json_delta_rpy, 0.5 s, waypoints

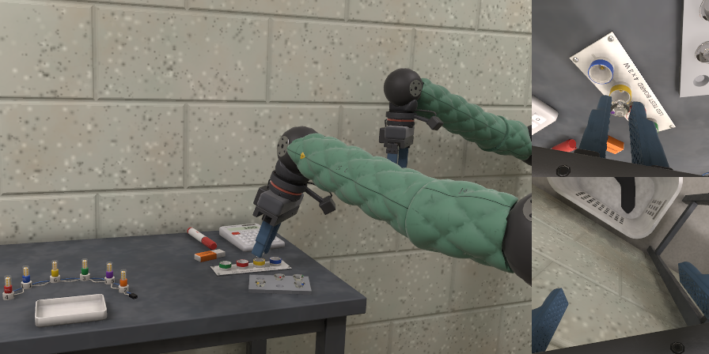R 726 -141 962, 0 0 -100, 0 100 0, 110. L 897 241 861, 34 1 -94, 0 100 1, 19. Camera 459 1209 1191, 40 -90 -18, -91 -42 3

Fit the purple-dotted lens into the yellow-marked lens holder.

{"right": {"position": {"x": -0.1, "y": 0.0, "z": 0.0}, "rotation": {"roll": 0.0, "pitch": 0.1, "yaw": 0.1}}, "left": {"position": {"x": 1.4, "y": -0.3, "z": -11.0}, "rotation": {"roll": 0.0, "pitch": -0.1, "yaw": 0.0}, "grip": 0.14}}
